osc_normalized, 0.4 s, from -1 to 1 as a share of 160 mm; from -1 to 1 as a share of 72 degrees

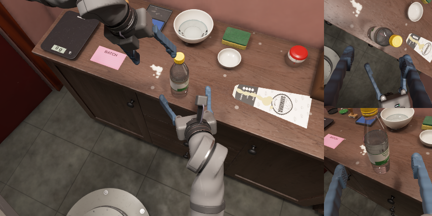R 597 -91 140, 59 66 -47, 75 -66 0, 124. L 592 12 272, 32 -13 -94, 56 -77 30, 90. Camera 303 -296 830, 29 31 -90, 62 -78 -7

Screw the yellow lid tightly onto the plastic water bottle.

[-0.004, 0.003, 0.003, 0.000, 0.000, 0.000, -1.00, -0.005, 0.000, 0.000, 0.000, 0.000, 0.000, -0.46]
